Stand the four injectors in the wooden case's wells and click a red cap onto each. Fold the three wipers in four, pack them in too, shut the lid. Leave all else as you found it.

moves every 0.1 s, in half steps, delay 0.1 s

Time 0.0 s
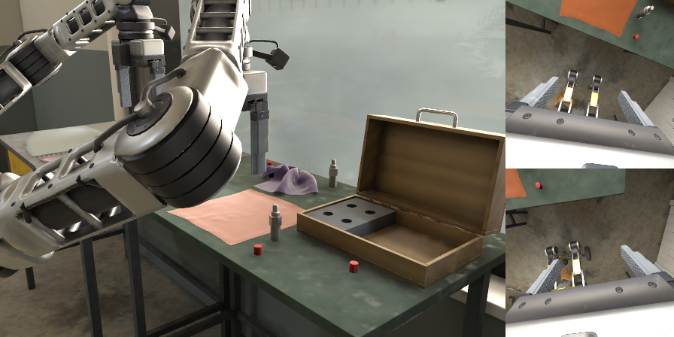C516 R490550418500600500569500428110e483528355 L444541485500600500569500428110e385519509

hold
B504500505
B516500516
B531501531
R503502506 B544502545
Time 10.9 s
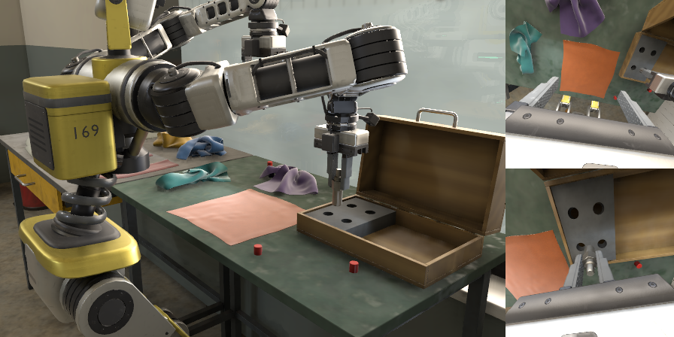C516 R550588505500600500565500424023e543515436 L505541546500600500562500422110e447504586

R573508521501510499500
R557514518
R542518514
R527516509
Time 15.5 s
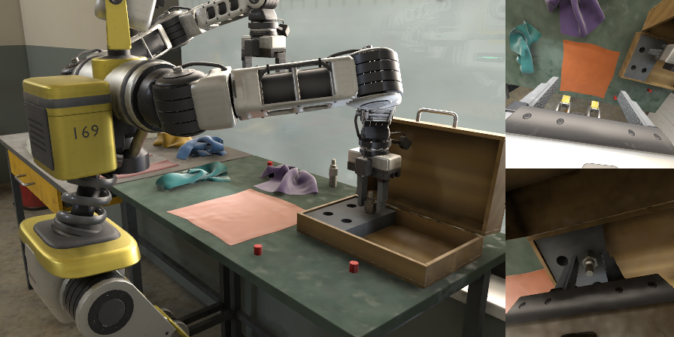C516 R565603509500600500561500421042e546523444 L505541546500600500562500422110e447504586

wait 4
R503500500
hold
hold
R497488500 L489504509
R497470500 L475508521500500500492
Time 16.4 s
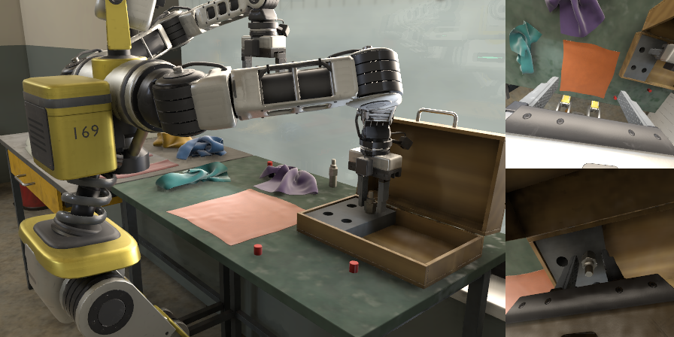C516 R565602509500600500561500421042e545523444 L504542547500600500562500421110e446504586

R499450501 L462512535
R496438504500500500505 L454516544500500500494
R484440518503496497500 L445518553
R470450532507492493506 L438520558500500500494
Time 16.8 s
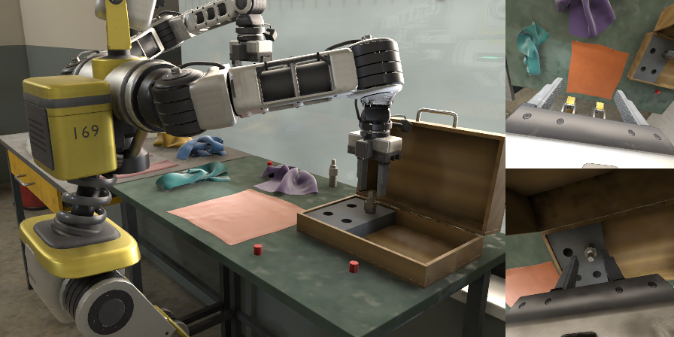C516 R564590511501600502562500422047e545518442 L494545556500600500562500422096e436508595

R457468550511488488500 L436522560
R446484561514486485504e495480526 L437522559499500501494e422518534
R440492567514484485500e496484537 L437522559
R443494570514484485503e494486541 L437524559501500501494
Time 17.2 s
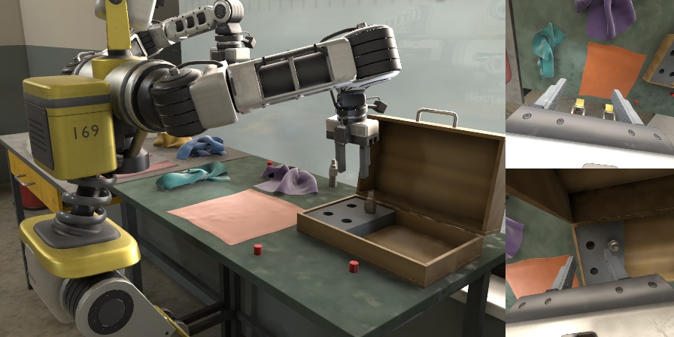C516 R553585524511599511570500429052e544514447 L481550569500600499562499422084e419513603

R456498574516484485500e495494547 L440530556
R473502579516486485500e493498551 L443536553500500500496
R489508585517488488500 L447544552
R503512590517490488500 L448552550501500501495
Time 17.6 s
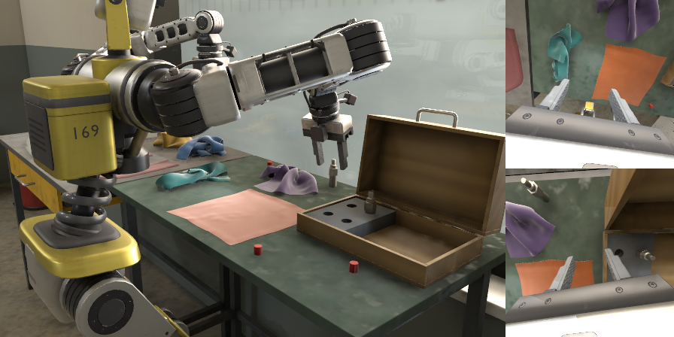C516 R546586541520595524577500436055e542514459 L468558581501600500562499422074e402520606

R513514591518490489500 L449554549
R516512594519490488504 L449554549500500500496
R516512594518490487500 L449556546
R516514591517490488500 L449556546500500500497
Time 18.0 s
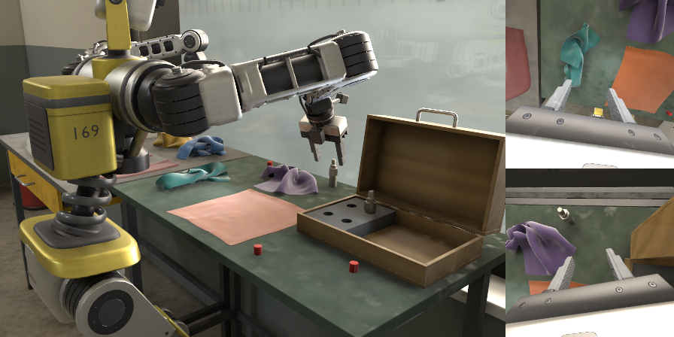C516 R549589561526589537582501443059e540519472 L457570592501600500562500421065e387527605

R516512580515490490500 L458548540
R514510565514492491500 L466538534
R512506549510494493500 L474528525
R508504535507496495500 L481520518
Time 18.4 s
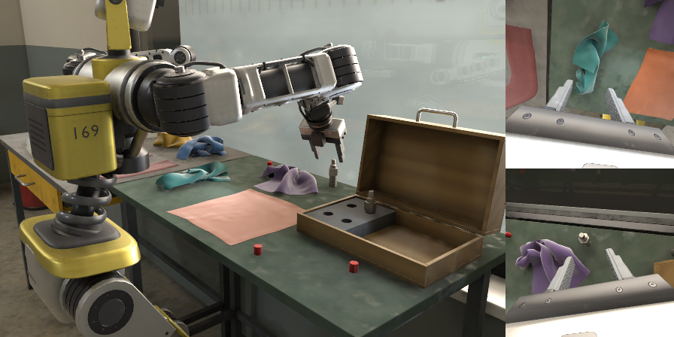C516 R552591576529584547585500448059e536525481 L449579600501600500562500421062e377530603

R505502518 L489512509
R502502504501500499500 L497504503500500500503
hold
L500498500500500500495
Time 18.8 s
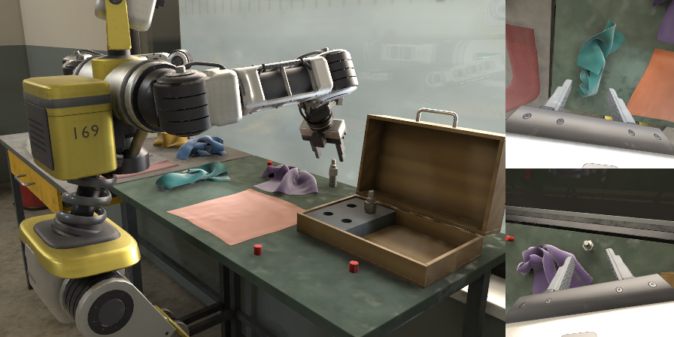C516 R553592579529582549586500448059e536526483 L448580601501600500562500421065e375531602

hold
hold
hold
R503502503500496500500
R503506506500492500503
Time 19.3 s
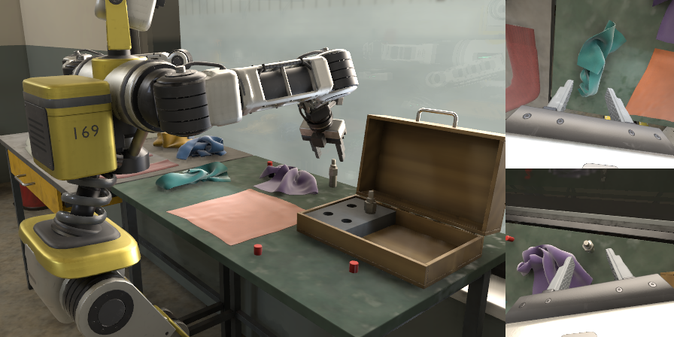C516 R553591579529582549586500449059e536526483 L448580601501600500562500421060e375531602

R505512507500488500500
R506516508501484499495
R507518510501482499500
R509518511501480501496
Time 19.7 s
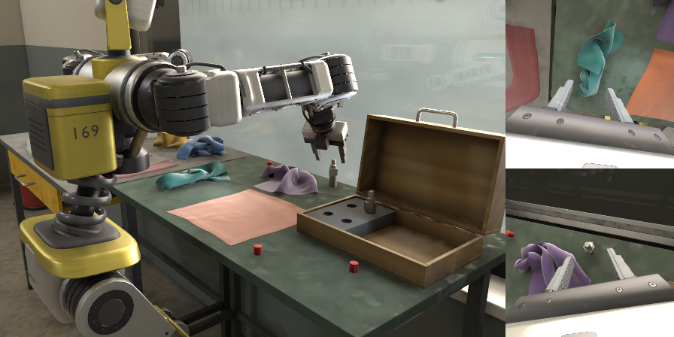C516 R554594580524582552591500458054e536529483 L448580601501600500562500421060e375531602

R508524515501480501500
R509528517500484500500
R508532521500490500500
R507532522500496500497
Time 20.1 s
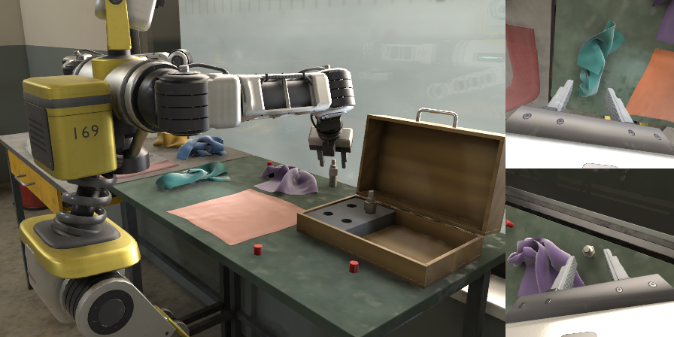C516 R556600584517582555595500470051e534537486 L448580601501600500562500421060e375531602

R505526518
R503518511
R502510507
hold
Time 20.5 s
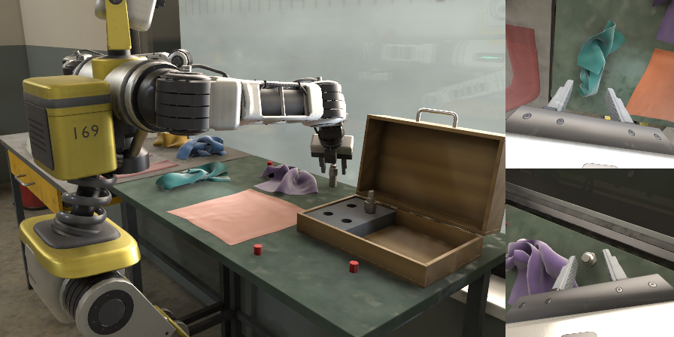C516 R557605587516582555596501471048e531541489 L448580601500600500562500421060e375531602

R500500500
hold
R501500499501500499460
R500500500501500499460
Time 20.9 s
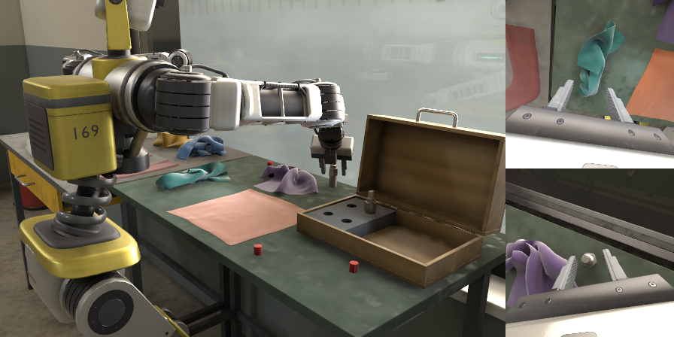C516 R557605587517582555596500471024e531541489 L448580601500600500562500421060e375531602

R500500500500500500464
hold
hold
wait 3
R499484499
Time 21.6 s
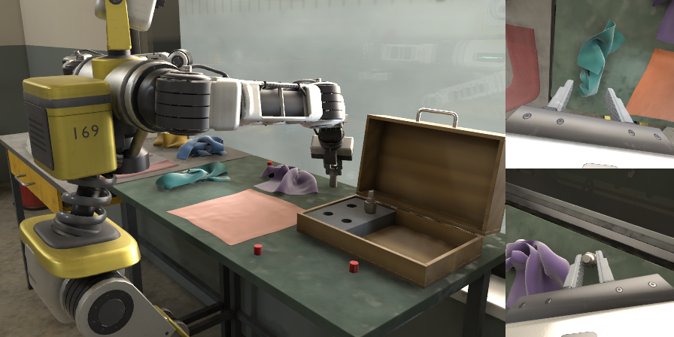C516 R557605587517582555596500471023e531541489 L448580601500600500562500421060e375531602

R498466496
R498448490 L500500500
R494438486500502500500
R486442471500506500500
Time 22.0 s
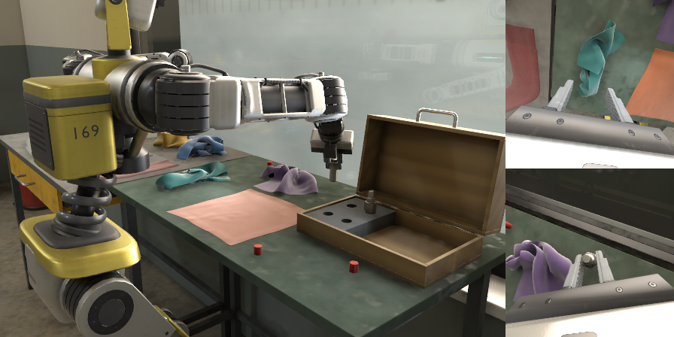C516 R556597586517582555596500471023e534534486 L448580601500600500562500421060e375531602

R480456451500512500500e526442451
R475474433500516500500e526444445
R470486423500520500500e522450444
R466490419499522501500
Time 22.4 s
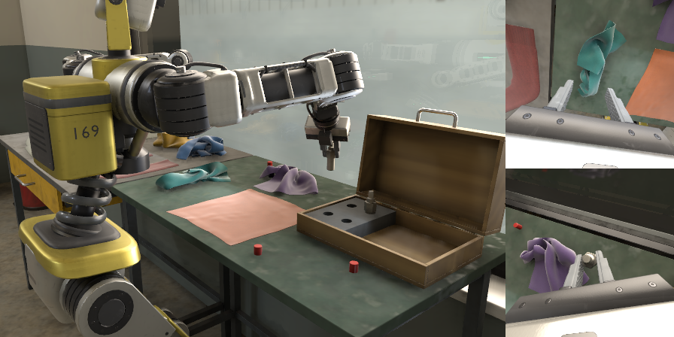C516 R551589574523582553592500461023e540522474 L448580601501600500562500421060e375531602

R466492416499522501500
R470494418500522500500
R478496417500522500500
R491496418500522500500
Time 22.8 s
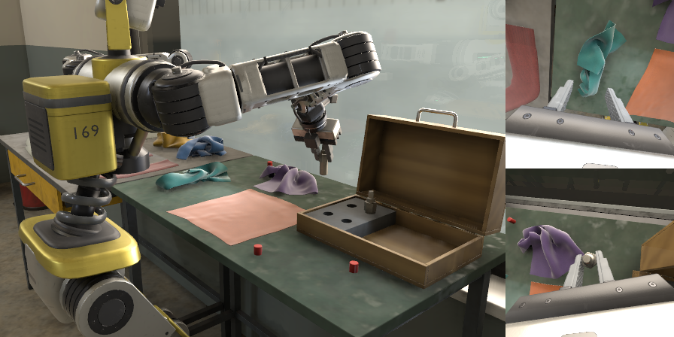C516 R544587556531582549585500447023e542516462 L448580601500600500562500421060e375531602

R503498418499522501500
R520500417499524501500
R532502418500526500500
R539504416500524500500
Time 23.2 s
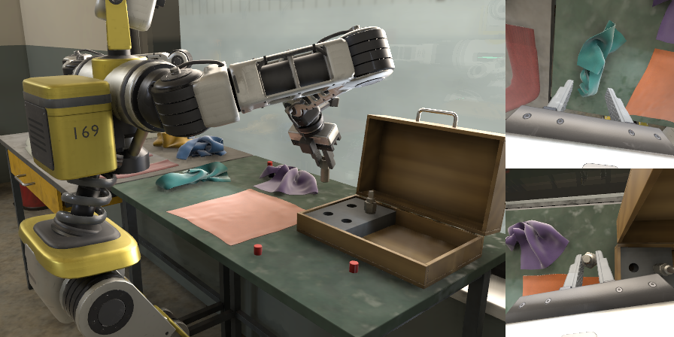C516 R546587538538582543574500433023e544516448 L448580601501600500562500421060e375531602

R541504421500524500500
R536510435500520500500e498504449
R529516454499514499500
R523520475
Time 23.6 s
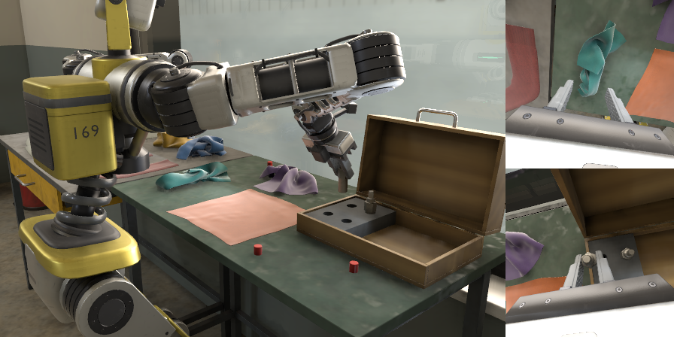C516 R555589522545582536562500421023e544518437 L448580601501600500562500421060e375531602

R515522490
R508514497
hold
hold
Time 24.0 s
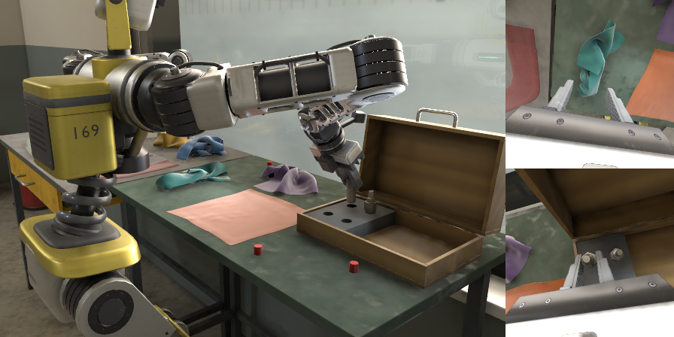C516 R557592520546582535561500421023e544519436 L448580601500600500562500421060e375531602

hold
R500502503
R500506503
R500510503
R500510503
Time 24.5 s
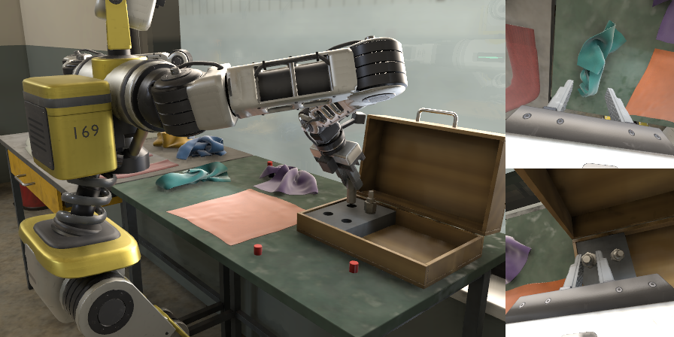C516 R557593521546582535561500421023e545520436 L448580601500600500562500421060e375531602

hold
hold
R500498500
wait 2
R500504500
R500508500
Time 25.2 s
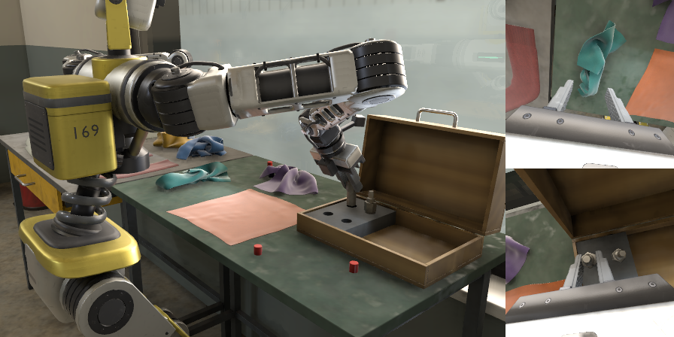C516 R557595521546582535561500421023e545521437 L448580601500600500562500421060e375531602

R500510500
R500510500
R500510500
R500508500
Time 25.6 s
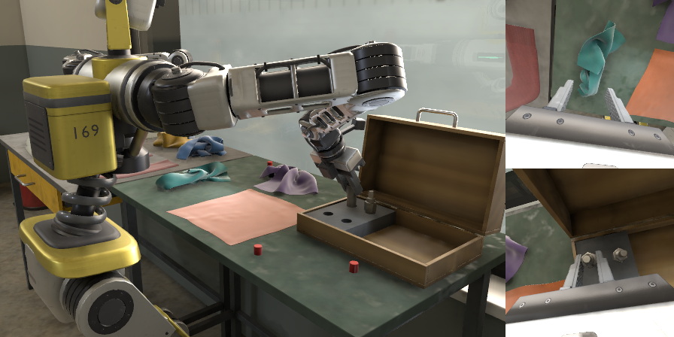C516 R557597521546582535561500421023e545522438 L448580601500600500562500421060e375531602

R500508500
R500510500
R500510500
R500508500
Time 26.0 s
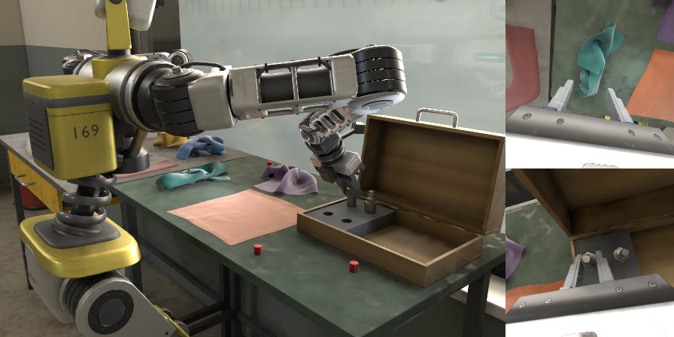C516 R557599521546582535561500421023e545523438 L448580601500600500562500421060e375531602

R500508500
R500510500
R499510499
R499508499
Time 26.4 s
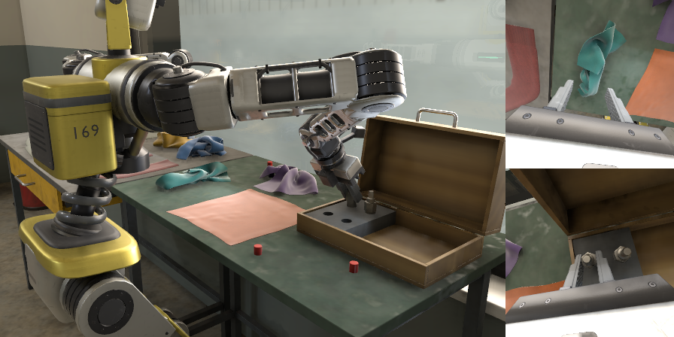C516 R557602521546582535561500421023e545524439 L448580601500600500562500421060e375531602

R500510500
R500510500
hold
hold
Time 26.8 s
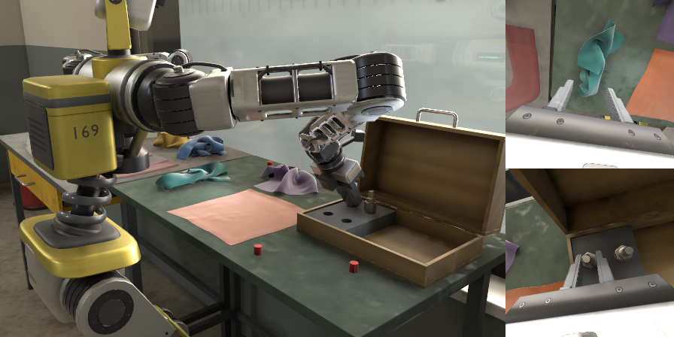C516 R557603521546581535561500421023e545525439 L448580601501600500562500421060e375531602

R500500500
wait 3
R500500500500500500517
hold
hold
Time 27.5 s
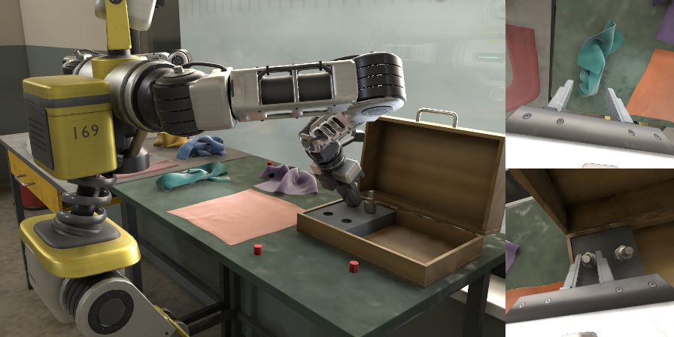C516 R557603521546582535561500421039e545525439 L448580601500600500562500421060e375531602

hold
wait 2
R497494497 L507500498500506500500
R493486496 L514502497500512500500
R490474493 L521502495500518500500
